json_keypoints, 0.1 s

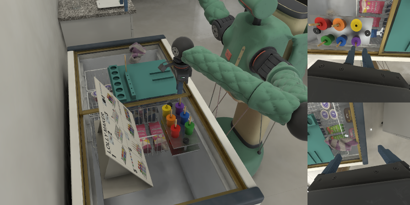R 631 -554 274, 0 0 -100, 0 -100 0, 110. L 574 220 181, 0 0 -100, -25 -97 0, 22. Base. Camera 966 1027 906, -24 -70 -67, -95 32 0
{"right": {"points": [631.2, -554.3, 393.7, 631.0, -489.2, 273.8, 631.0, -619.2, 273.6]}, "left": {"points": [574.5, 220.4, 301.2, 569.0, 199.8, 181.3, 579.5, 240.4, 181.1]}, "base": [0.0, 0.0, 0.000]}

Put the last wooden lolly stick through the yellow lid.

{"right": {"points": [631.6, -555.1, 393.1, 631.3, -490.0, 273.2, 631.4, -620.0, 273.1]}, "left": {"points": [590.3, 175.9, 322.8, 584.8, 155.3, 202.9, 595.2, 195.9, 202.7]}}
